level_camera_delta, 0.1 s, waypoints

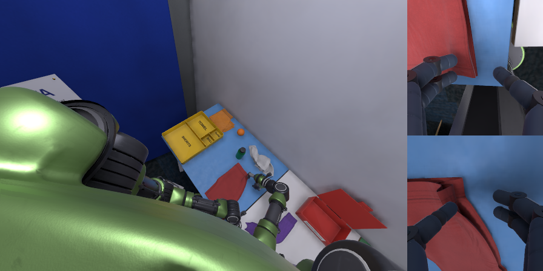R 328 958 188, -13 98 18, 59 22 -78, 44, tips 0 -31 145, 12 30 146, -12 30 146. L 145 959 -26, -9 99 12, 46 15 -88, 44, tips 0 31 145, 12 -30 146, -12 -30 146. Base. Camera 1002, 0 87 50, 100 0 0

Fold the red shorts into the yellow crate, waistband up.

R512484487499500499500t500500500i500501500m500500500 L508487490495503497501t500500500i500499500m500499500 B500500500
